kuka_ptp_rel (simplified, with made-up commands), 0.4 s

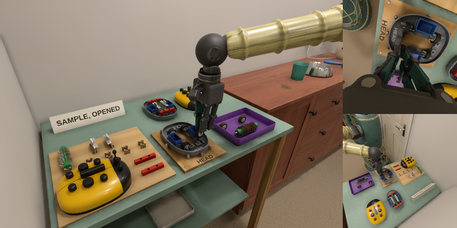R joints 139 51 46 112 -64 -78 -31, 668 -291 888, 1 1 -100, 98 -21 1, 11. Torso joints 410. Camera 336 172 1244, 63 -60 -49, -69 -72 -1

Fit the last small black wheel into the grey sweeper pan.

PTP_REL {A1 -0.17, A2 0.18, A3 -0.36, A4 0.44, A5 -0.40, A6 0.57, A7 0.19}
GRIP(0.0)
